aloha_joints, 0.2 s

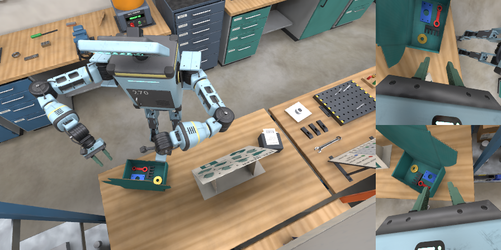R joints 111 55 -109 114 83 -41 23, 498 -179 209, 42 45 -79, 65 -76 -9, 46. L joints 97 36 -76 97 99 -94 -26, 458 131 261, -7 -21 -97, -100 -1 7, 42. Torso joints 508. Base. Camera 766 335 1151, -49 -8 -87, -10 99 -4
[1.699, 0.622, -1.320, 1.690, 1.725, -1.640, -0.462, 0.38, 1.945, 0.967, -1.908, 1.987, 1.449, -0.717, 0.408, 0.42, 0.508, 0.000, 0.000, 0.000]

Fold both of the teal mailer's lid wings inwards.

[1.701, 0.649, -1.299, 1.631, 1.733, -1.647, -0.539, 0.41, 1.876, 0.959, -1.823, 1.832, 1.736, -0.722, -0.065, 0.42, 0.508, 0.000, 0.000, 0.000]
